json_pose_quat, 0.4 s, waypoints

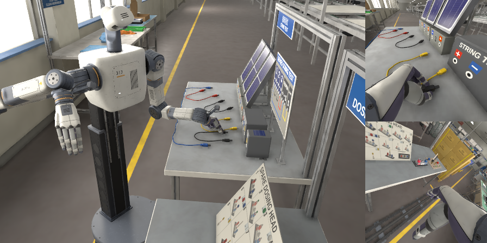R 363 -422 325, 0 0 -100, 91 -42 0, 96, tips 15 -12 123, 21 106 124, 4 106 125, -13 107 122, -28 104 102. L 380 463 16, 49 36 -79, 60 -80 0, 6, tips 15 -30 125, 16 -59 126, 6 -44 75, -10 -40 66, -22 -39 60. Base. Camera 1236 -849 863, -59 67 -45, 75 66 0
{"right": {"position": [0.363, -0.422, 0.325], "rotation": [0.001, -0.843, -0.538, 0.000], "gripper": 0.096, "thumb": [0.015, -0.012, 0.123], "index": [0.021, 0.106, 0.124], "middle": [0.004, 0.106, 0.125], "ring": [-0.013, 0.107, 0.122], "little": [-0.028, 0.104, 0.102]}, "left": {"position": [0.380, 0.463, 0.016], "rotation": [0.101, -0.898, -0.297, -0.308], "gripper": 0.006, "thumb": [0.015, -0.030, 0.125], "index": [0.016, -0.059, 0.126], "middle": [0.006, -0.044, 0.075], "ring": [-0.010, -0.040, 0.066], "little": [-0.022, -0.039, 0.060]}, "base": [0.000, 0.000, 0.000]}

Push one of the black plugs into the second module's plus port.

{"left": {"gripper": 0.000, "thumb": [0.019, -0.062, 0.111], "index": [0.022, -0.028, 0.110], "middle": [0.006, -0.044, 0.072], "ring": [-0.010, -0.040, 0.063], "little": [-0.021, -0.039, 0.057]}}
